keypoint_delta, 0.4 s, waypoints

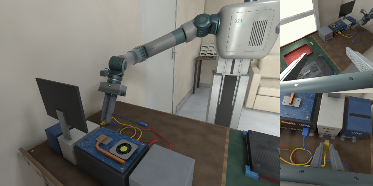R -172 327 544, -25 88 -40, -84 0 54, 19. L 480 -6 425, -72 64 -27, -44 -12 89, 128. Base. Camera 400, -2 36 93, 100 5 0

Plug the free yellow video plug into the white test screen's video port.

R488514481483500511515500491 L500500500500500499500500499 B500500500
